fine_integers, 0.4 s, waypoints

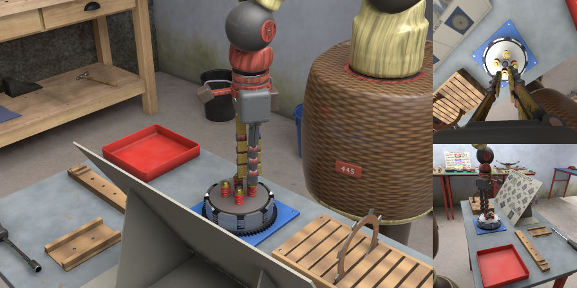R 459 -96 105, 0 0 -100, -73 -69 1, 16. Camera 1154 331 620, -71 -51 -49, -57 82 -3
45921,-9641,10479,28817,-12389,-50,1627

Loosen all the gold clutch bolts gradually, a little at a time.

45448,-12152,10458,20168,-24051,-91,1628
